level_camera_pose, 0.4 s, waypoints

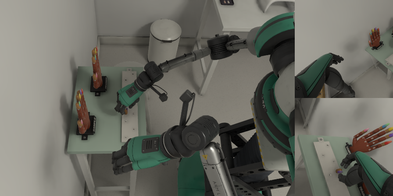R -19 975 628, -12 98 14, -81 -1 -59, 24, tips 15 28 124, 24 68 125, 6 67 125, -10 40 66, -21 39 59. L 31 648 265, 0 100 0, 100 0 -5, 96, tips 15 12 123, 21 -106 124, 4 -106 125, -13 -107 122, -28 -104 102. Base. Camera 1023, 6 82 57, 100 -7 0
R495744407488598514419499441024t500500500i500500500m500500500r500500500l500500500 L508662316500600500600500495096t500500500i500500500m500500500r500500500l500500500 B500500500

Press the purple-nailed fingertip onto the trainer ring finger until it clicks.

R495747407488598513419498441023t499499501i500499500m501500500r500500501
